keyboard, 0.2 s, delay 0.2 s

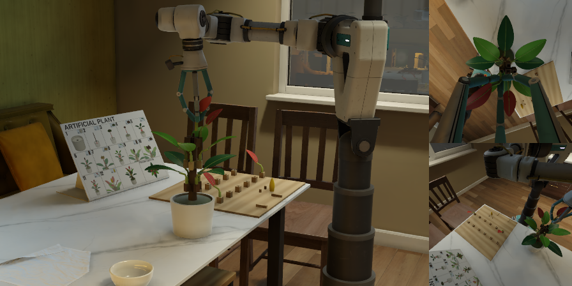R -49 332 1813, 6 100 6, -8 -6 100, 4, tips 0 -8 199, 8 5 199, -7 4 199. Base. Camera 698, 0 22 98, 100 -1 0

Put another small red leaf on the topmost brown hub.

> f1 x4
